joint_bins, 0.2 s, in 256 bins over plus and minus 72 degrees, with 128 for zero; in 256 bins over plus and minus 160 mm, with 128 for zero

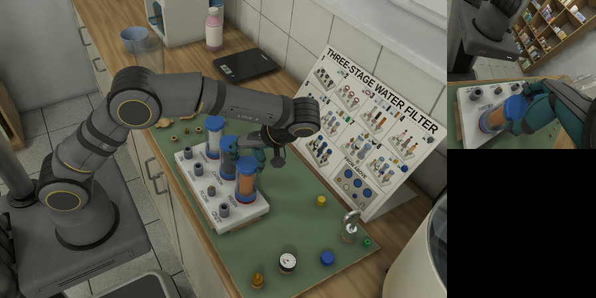R joints 18 35 -5 74 24 101 -145, 445 -89 170, 1 0 -100, -51 86 -1, 49, tips 13 10 104, 18 72 105, 4 71 105. Torso joints 572. Base. Camera 133 -571 822, 31 61 -72, 89 -46 -1

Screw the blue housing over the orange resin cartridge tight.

130 119 125 142 140 114 147 106 128 128 128 128 128 128 128 128 128 128 128 128 128
